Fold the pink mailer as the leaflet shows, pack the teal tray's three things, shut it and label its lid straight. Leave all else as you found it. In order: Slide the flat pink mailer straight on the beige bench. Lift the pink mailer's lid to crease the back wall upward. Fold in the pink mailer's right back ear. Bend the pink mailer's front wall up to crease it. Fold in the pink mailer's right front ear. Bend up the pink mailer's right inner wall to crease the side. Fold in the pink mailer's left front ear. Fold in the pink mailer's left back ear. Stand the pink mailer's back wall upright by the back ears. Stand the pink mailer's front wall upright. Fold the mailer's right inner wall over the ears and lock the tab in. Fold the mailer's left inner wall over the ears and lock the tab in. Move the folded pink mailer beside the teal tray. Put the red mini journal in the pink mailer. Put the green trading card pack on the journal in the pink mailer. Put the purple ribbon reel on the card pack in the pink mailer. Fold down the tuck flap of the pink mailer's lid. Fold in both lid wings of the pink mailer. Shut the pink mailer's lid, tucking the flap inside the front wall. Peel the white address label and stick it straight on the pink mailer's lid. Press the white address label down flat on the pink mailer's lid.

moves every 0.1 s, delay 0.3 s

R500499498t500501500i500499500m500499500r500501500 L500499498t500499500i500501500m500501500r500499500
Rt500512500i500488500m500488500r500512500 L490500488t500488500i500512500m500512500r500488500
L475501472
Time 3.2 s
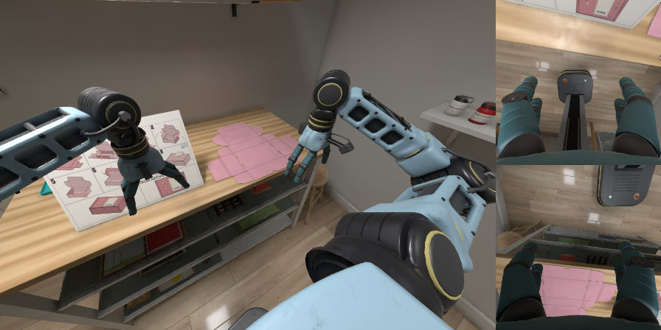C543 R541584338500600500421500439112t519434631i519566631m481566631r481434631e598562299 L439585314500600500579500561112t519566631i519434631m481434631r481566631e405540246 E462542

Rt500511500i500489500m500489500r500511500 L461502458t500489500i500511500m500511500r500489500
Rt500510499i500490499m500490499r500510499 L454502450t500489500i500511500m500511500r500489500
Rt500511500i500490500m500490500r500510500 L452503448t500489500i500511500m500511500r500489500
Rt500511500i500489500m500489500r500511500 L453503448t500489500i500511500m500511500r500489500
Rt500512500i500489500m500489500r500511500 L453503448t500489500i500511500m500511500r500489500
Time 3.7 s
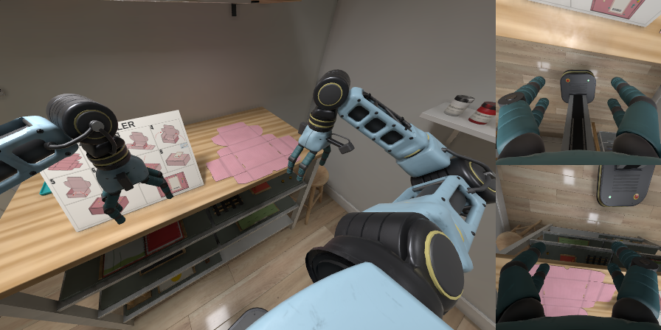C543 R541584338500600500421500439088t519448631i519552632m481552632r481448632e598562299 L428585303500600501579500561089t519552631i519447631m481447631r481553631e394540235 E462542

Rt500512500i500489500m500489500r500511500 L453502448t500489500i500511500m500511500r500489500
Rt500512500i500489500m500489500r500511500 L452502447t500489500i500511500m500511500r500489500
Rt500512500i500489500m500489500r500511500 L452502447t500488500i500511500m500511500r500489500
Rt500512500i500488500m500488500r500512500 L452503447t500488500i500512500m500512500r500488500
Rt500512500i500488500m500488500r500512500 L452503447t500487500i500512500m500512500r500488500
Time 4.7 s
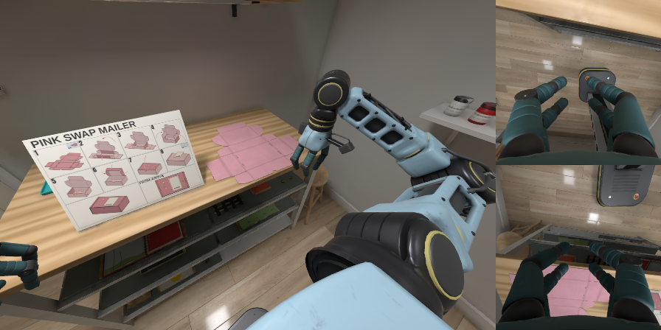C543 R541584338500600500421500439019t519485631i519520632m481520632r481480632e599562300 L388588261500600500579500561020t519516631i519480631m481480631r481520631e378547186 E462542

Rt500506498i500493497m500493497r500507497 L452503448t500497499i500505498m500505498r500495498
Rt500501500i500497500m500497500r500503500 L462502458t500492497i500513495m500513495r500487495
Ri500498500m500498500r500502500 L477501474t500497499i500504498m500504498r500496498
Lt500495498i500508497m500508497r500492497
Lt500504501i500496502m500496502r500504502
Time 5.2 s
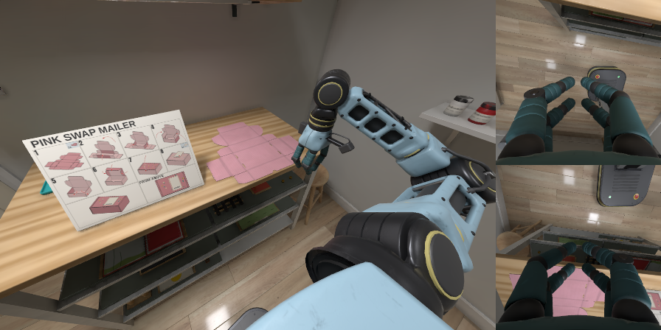C543 R541584338500600500421500439003t519491630i519510630m481510630r481490630e599562300 L369589241501600500579499561002t519509630i519490630m481490630r481510630e383550167 E462542

Rt500499500
L501500499t500504502m500496502r500504502
hold
hold
hold
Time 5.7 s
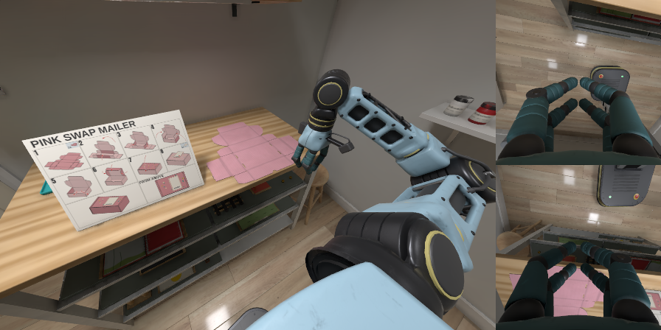C543 R541584338500600500421500439006t519489631i519511631m481511631r481489631e599562300 L366589238500600500579500561005t519511631i519490630m481490631r481510630e384550165 E462542

R501499499 L501499498
hold
R501499498
hold
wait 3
R500494499e500492500 L501494499e500492500
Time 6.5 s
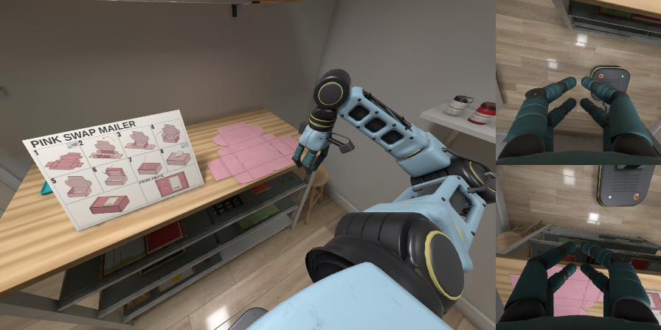C543 R542584338500600500421500439006t519489631i519511631m481511631r481489631e599562300 L366589238500600500579500561006t519511631i519490631m481489631r481511631e384550165 E462542

R500486499e500484500 L501486499e500484500
R501478499e500476500 L500478499e500477500
R501476499e500475500 L500476499e500476500
R501480499e500480500 L500481499e500480500
L501489499
hold
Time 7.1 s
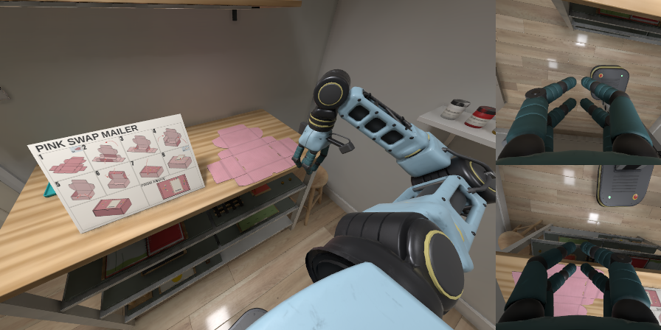C543 R542584338500600500421500439006t519489631i519511631m481511631r481489631e599562300 L366589238500600500579500561006t519511631i519490631m481489631r481511631e384550165 E462542

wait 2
L501499500
L503500502502500499500
L508503506505500496500
L516505512510500491500
L525506520515499486500
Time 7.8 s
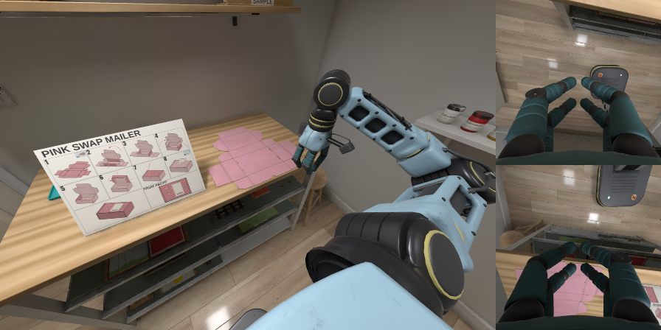C543 R542584338500600500421500439006t519489631i519511631m481511631r481489631e599562300 L366589238500600500579500561006t519511631i519490631m481489631r481511631e384550165 E462542

L534505527521497480500
L541500534526494475500
L544491539531490470500
L543479544534484466500
L536466545536477461500
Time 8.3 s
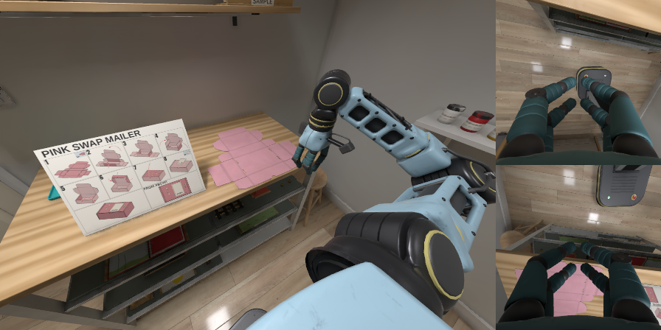C543 R542584338500600500421500439006t519489631i519511631m481511631r481489631e599562300 L376591246517597519576475560006t519511631i519489631m481489631r481511631e385552162 E462542

L523454545537469457500
L502447541535460454500
Re500500501 L477446533532452452500e517494476
L453454523527446451500e518492478
L435470513521442453500e515489484
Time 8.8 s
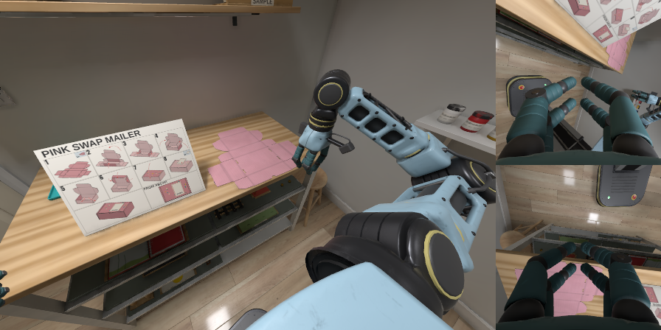C543 R542584338500600500421500439006t519489631i519511631m481511631r481489631e599562300 L392579266545557568530418549006t519511631i519489631m481489631r481511631e390553154 E462542

L430492505513442458500e510491490
L435517498503444463500e503494497
L449543491491448466500e497500503
L465561481482452466500e495503506
L479567468476455463500
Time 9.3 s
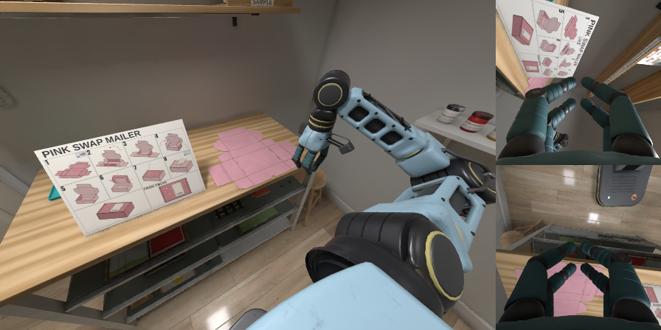C543 R541584338500600500421500439006t519489631i519511631m481511631r481489631e599562300 L373563276504511599452413512006t519511631i519489631m481489631r481511631e394550149 E462542

L486557457476456459500
L489538452479456457500
L491521453482458458500
L498509458483464461500
L507503464483472464500
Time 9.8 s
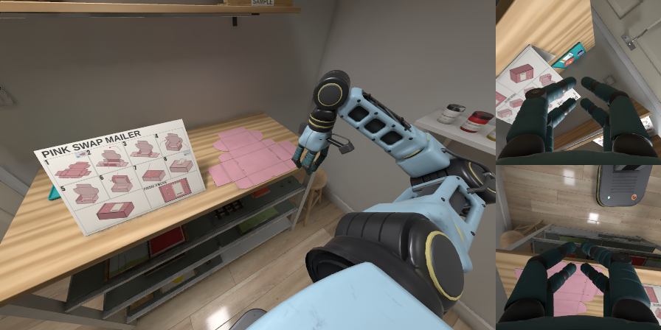C543 R542584338500600500421500439006t519489631i519511631m481511631r481489631e599562300 L355585267452544576418447479006t519511631i519489631m481489631r481511631e393550150 E462542

L517498470484479468500
L523495475486486471500
L524492480489491475500
L521492484491495480500
L516493489494497486500
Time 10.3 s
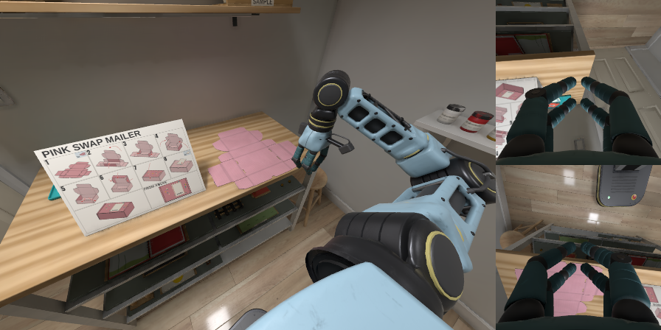C543 R541584338500600500421500439006t519489631i519511631m481511631r481489631e599562300 L356592248463586534419487444006t519511631i519489631m481489631r481511631e390551155 E462542

L510496493496498491500
hold
hold
hold
L501499499
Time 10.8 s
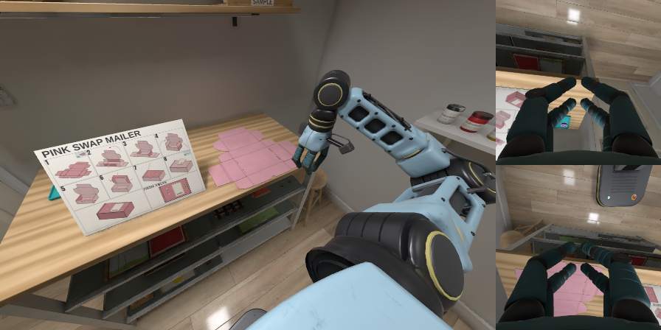C543 R542584338500600500421500439006t519489631i519511631m481511631r481489631e599562300 L363589242482596522421500439006t519511631i519489631m481489631r481511631e388552157 E462542

R500500499
R499501500500500501500
R496503500500501502500
R493505500500501503500e498504502
R490507500499502503500e497507504
R487508501499502504500e496510505
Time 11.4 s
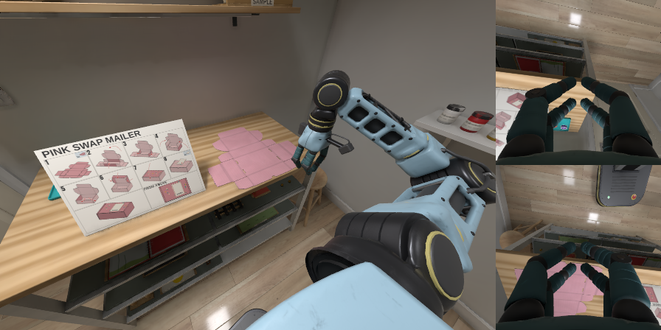C543 R541584338499600500421499439006t519489631i519511631m481511631r481489631e599562300 L363589242483596522421500438006t519511631i519489631m481489631r481511631e388552157 E462542

R483510501499502505500e493511507
R479511501499502506500e492513508
R475512500499501507500e491514509
R471512500499501508500e488514511
R467512499499501508500e487514512
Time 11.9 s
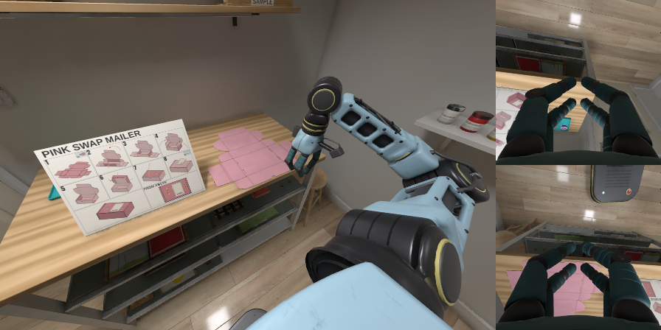C543 R536588339494600499419494441006t519489631i519511631m481511631r481489631e597565301 L363589242483596522421500438006t519511631i519489631m481489631r481511631e388552157 E462542

R464511498499500508500e485513514
R460510497500500507500e482512517
R457508496500499507500e480509519
R456506494501498507500e479508519
R455505493501498506500e478505520
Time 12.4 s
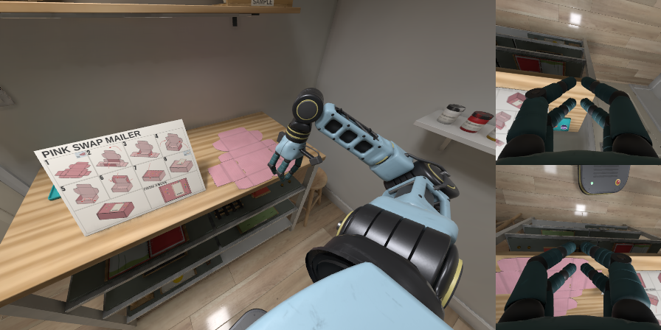C543 R520594338483599497420485442006t519489631i519511631m481511631r481489631e591571308 L363589242483596521421500438006t519511631i519489631m481489631r481511631e388552157 E462542

R455504492502497505500e476502521
R456503491503497504500e476497521
R459502491504497503500e477493520
R463502491504498502500e479488519
R467502492505498501500e480483518
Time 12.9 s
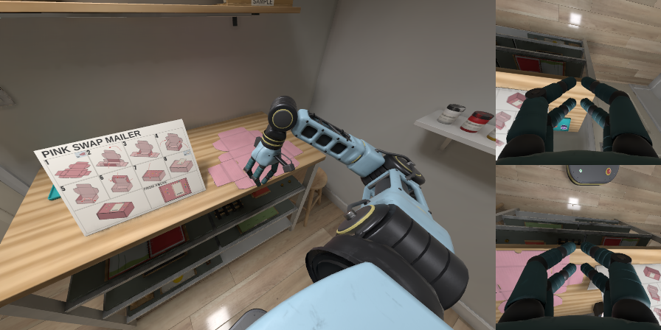C543 R503596336477597498423480440006t519489631i519511631m481511631r481489631e584573315 L363589242483596521421500438006t519511631i519489631m481489631r481511631e388552157 E462542

R472502493506499500500e482481516
R476502495506499499500e485480514
R481502498507500499500e485477512
R486502500507500498500e488478510
R490502502507501498500e492478507
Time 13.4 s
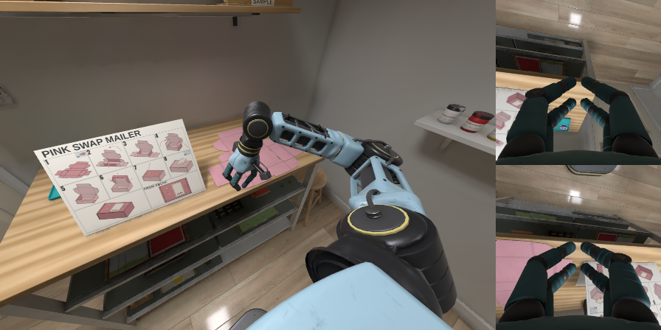C543 R488597333476597504425484436006t519489631i519511631m481511631r481489631e574568323 L363589242483596521421500438006t519511631i519489631m481489631r481511631e388552157 E462542

R494502503507502498500e494479505
R496502504506502498500e495478505
R499502505506502498500e496482503
R500501506505503498500e497485503
R501501505504502498500e498487501 Le500498500
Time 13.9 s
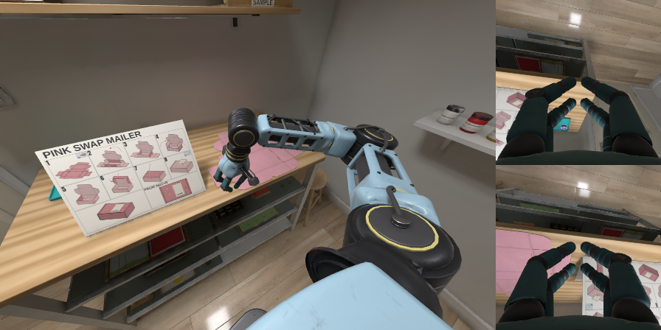C543 R482599334480597515423494436006t519489631i519511631m481511631r481489631e569558327 L363590242483596522421500438006t519511631i519489631m481489631r481511631e388552157 E462542

R502501504503502499500e498488500
R502500503
hold
hold
R501500500501500500500
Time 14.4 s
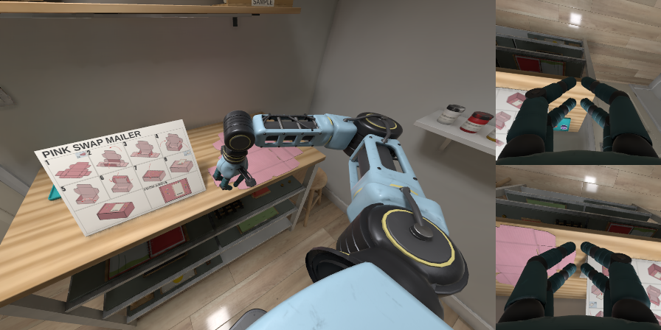C543 R482599337483596521421499438006t519489631i519511631m481511631r481489631e568552328 L363590242483596522421500438006t519511631i519489631m481489631r481511631e388552157 E462542

hold
hold
hold
E507501
E529506
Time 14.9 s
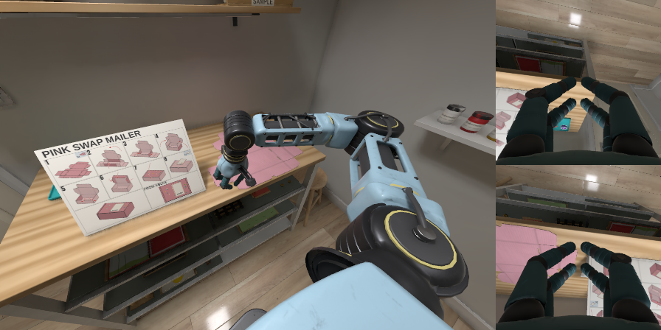C543 R482599337483596522421500439006t519489631i519511631m481511631r481489631e568551328 L363589242483596522421500438006t519511631i519489631m481489631r481511631e388552157 E462542

E562512
E593519
E611522
E611522
E591518
E557511
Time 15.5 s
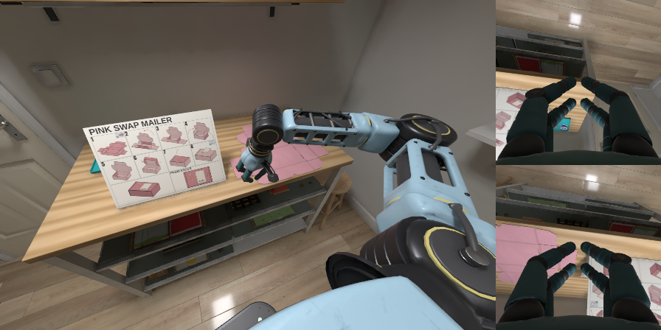C545 R506598338488596525410500457006t519489631i519511631m481511631r481489631e588550311 L370588270488596525410500456006t519511631i519489631m481489631r481511631e376551181 E474545

hold
hold
hold
hold
hold
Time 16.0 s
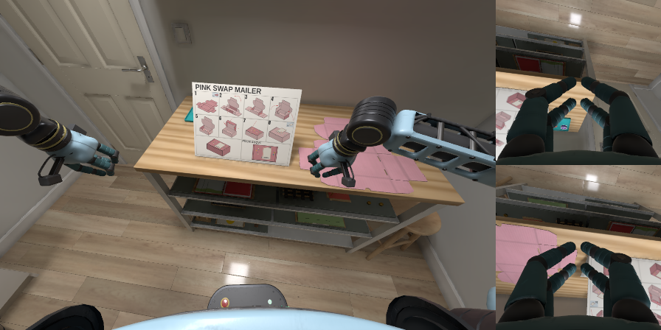C550 R554596324500596528400500500006t519489631i519511631m481511631r481489631e616548264 L401586321500596527400500499006t519511631i519489631m481489631r481511631e369549239 E500550

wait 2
B501496499
B502488498
B503479497
B504471495
B505464494
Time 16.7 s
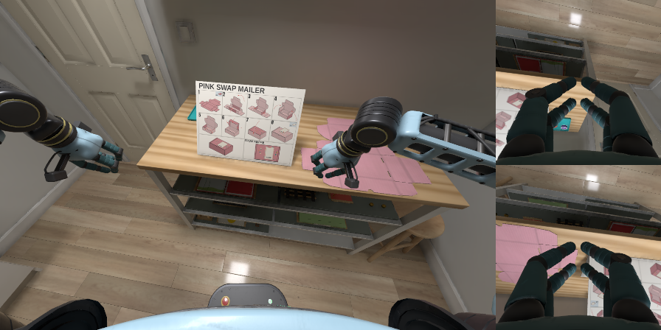C550 R555596324501596528400501500006t519489631i519511631m481511631r481489631e617548264 L402587322501596527400501500006t519511631i519489631m481489631r481511631e370549240 E500550

B506457493
B507450492
B508444491
B509440490
B509436489
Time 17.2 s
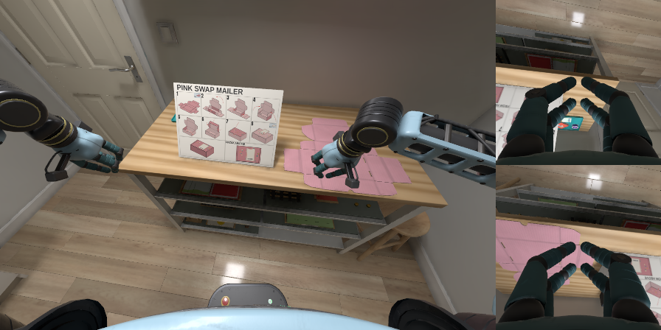C550 R555596324500596528400500500006t519489631i519511631m481511631r481489631e617548263 L402586322500596527400500500006t519511631i519489631m481489631r481511631e370549240 E500550

B509433489
B510432489
B510431489
B509431489
B509433489
